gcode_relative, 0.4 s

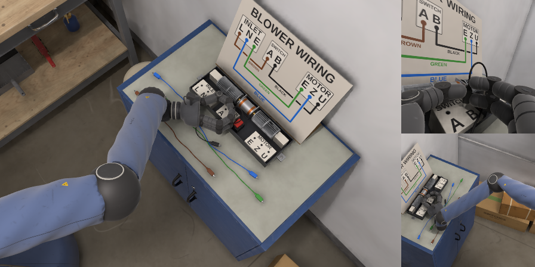R 995 -502 67, 61 -79 2, -78 -60 18, 3, tips 0 -14 158, 15 11 159, -15 13 160. Base. Camera 536 -736 1184, 28 23 -93, 64 -77 0

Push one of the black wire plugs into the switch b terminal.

G91 G1 X-1.4 Y0.3 Z-10.8 A0.0 B0.0 C0.0 S0.0
M100 (thumb) 0.0 2.3 -1.6
M100 (index) 0.0 -3.1 -1.0
M100 (middle) 0.0 -1.7 -0.8
